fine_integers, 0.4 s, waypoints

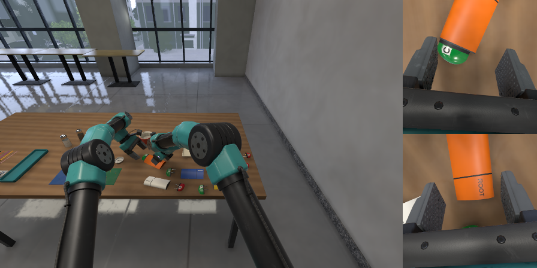R 741 189 64, 31 48 -82, 85 -52 2, 68. L 785 300 67, -11 -60 -79, -96 28 -8, 71. Camera 57 -5 716, 80 -4 -59, -5 -100 0
74109,18886,6448,-24020,-13586,-7716,6791,78496,29956,6695,15294,-21049,6042,7081

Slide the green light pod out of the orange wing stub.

74526,19262,3048,-24020,-13586,-7717,7222,78493,29953,6695,15297,-21051,6043,7081
